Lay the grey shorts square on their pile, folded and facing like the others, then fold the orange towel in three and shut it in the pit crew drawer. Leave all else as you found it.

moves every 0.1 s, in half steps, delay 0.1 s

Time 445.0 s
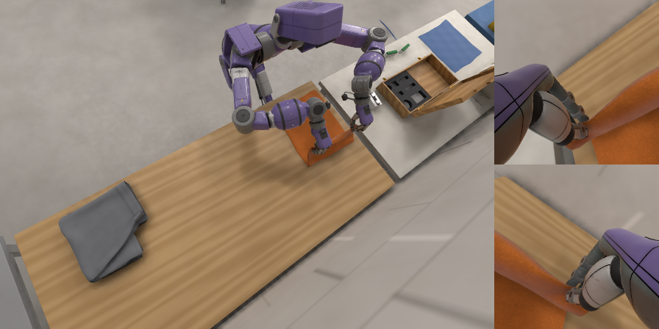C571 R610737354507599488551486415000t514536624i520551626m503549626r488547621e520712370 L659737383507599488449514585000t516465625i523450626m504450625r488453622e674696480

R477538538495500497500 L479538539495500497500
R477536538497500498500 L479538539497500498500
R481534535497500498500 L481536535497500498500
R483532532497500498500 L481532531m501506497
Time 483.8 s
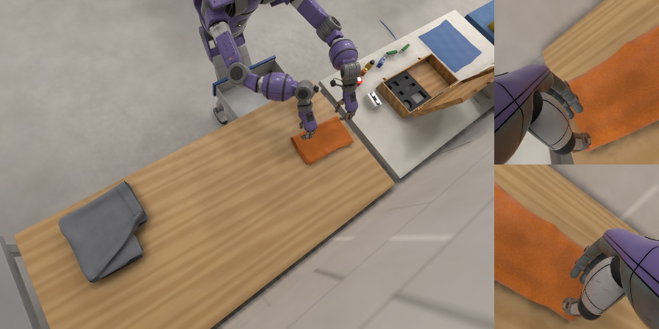C571 R597743379500600500551500414029t515525624i521569625m504569625r488570622e515711425 L647744406500600500449500586030t515475624i521430625m504430625r488430622e625706501

R500500500t500498500i500502500m500502500r500502500 L500500500t500502500i500499500m500499500r500498500
R502506497498500499500t500493500i500507500m500507500r500507500 L499506494t500508500i500493500m500493500r500493500
R506512494498502499500t500487500i500513500m500513500r500512500 L496512488498502499500t500513500i500488500m500488500r500489500
R509518494497502498500r500511500 L494516484497502498500m500489500r500489500
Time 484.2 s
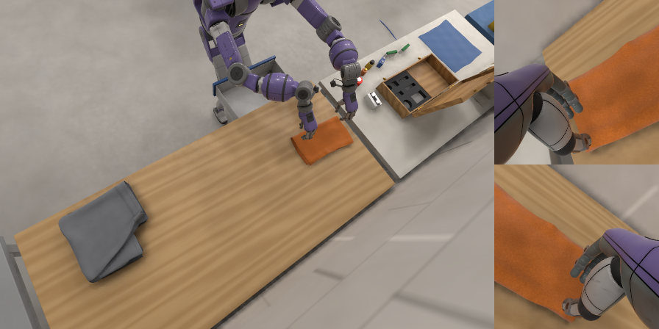C571 R598744378500600500550500414038t515521624i521573625m503573625r488574622e516711425 L647745405500600500449500586038t515480624i521426625m504426625r488426622e624706500

R510520492497502498500 L496516485497502498500
R507524493496502499500 L496520485497502498500
R507524493495502497500 L497522486495504497500
R503526495497502498500 L498526492
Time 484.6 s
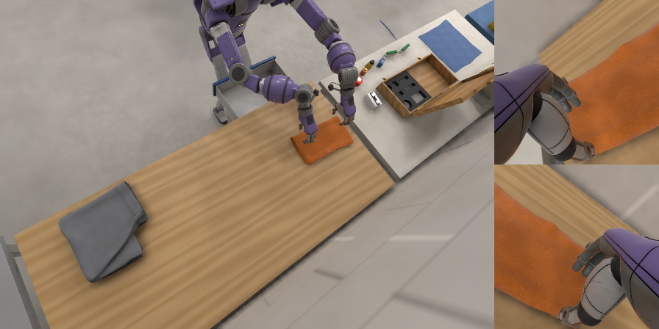C571 R600749377501600497549497413056t515512624i521582625m503582625r488583622e517713427 L646749401502600497451503587055t515488624i521418625m504418625r488417622e622708498

R501526498497502498500 L499526497
R502526501 L498526499498500499500
R500528500 L500526500
R500526500 L500526500
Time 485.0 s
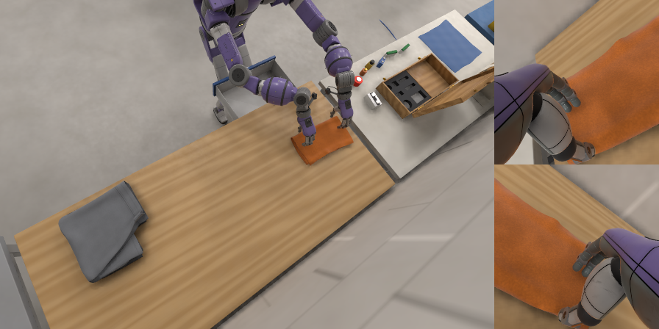C571 R600754376503600495548494412056t515511624i521582625m503582625r488583622e517716428 L646753401503600496452505588056t515489624i521418625m504418625r488417622e621710498

R500524500 L500524500
R500522500 L500522500
R500518500 L500520500
R500512500
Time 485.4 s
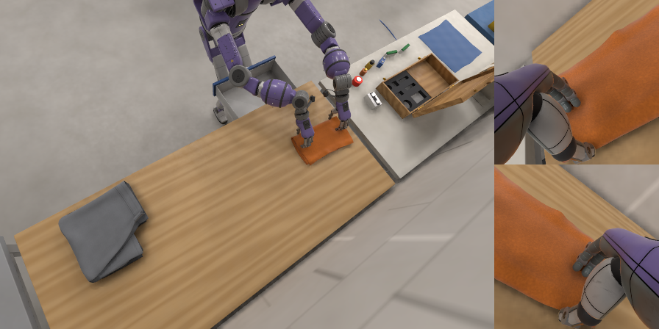C571 R600759376503600495548494413056t515511624i521582625m504582625r488583622e517718429 L646758401503600495452505588055t515488624i521418625m504418625r488417622e620712498

Rt500500501m501500501
Ri500500501 L500510500i500499501
hold
Rt500503500i500497500m500498500r500497500 Lt500496501i500503501m500502501r500503500
R500506500500500500500t500504500i500495500m500495500r500495500 L500508500497500501500t500494501i500505500m500505501r500505500
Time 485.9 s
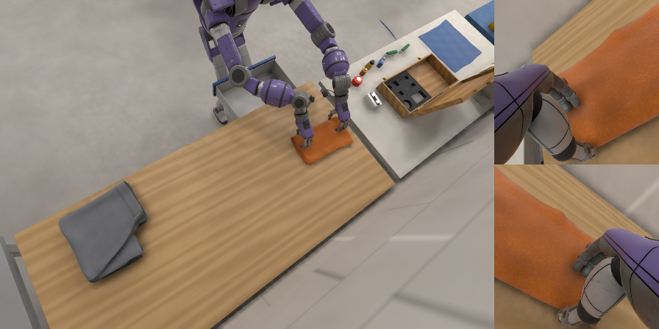C571 R600759376503600494548493413056t515511625i521582626m504582625r488583622e517718429 L646759401503600495452506587055t515488624i521419626m504418625r488417622e620713498

R499506502497500498500 L499506502496500499500t500495500
Rt500504500i500495500m500495500r500495500 Lt500496500i500506500m500505500r500505500
Rt500504500i500495500m500495500r500495500 L499506502500500500500t500496500i500506500m500506500r500505500
Rt500504500i500495500m500495500r500495500 Lt500496500i500506500r500505500
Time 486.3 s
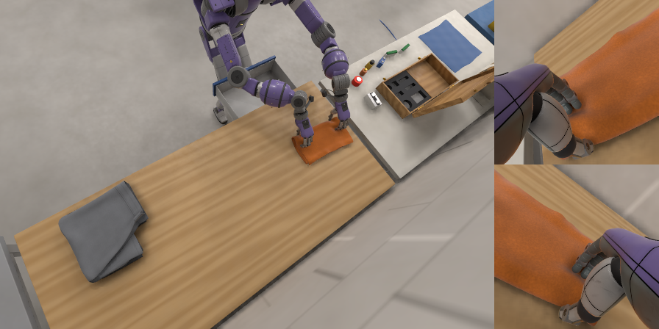C571 R600759376505600492548491413049t515515625i521579626m504578625r488578622e516719429 L646759400504600492452509587047t515483625i521422626m504421626r488422622e621714500

Rt500504500i500495500m500495500r500495500 Lt500496500i500507500m500505500r500506500
Rt500505500i500494500m500495500r500495500 Lt500495500i500507500m500506500r500506500
Rt500505500i500494500m500495500r500495500 Lt500495500i500507500r500506500
Rt500505500i500494500m500495500r500495500 Lt500495500i500508499m500506500r500506499
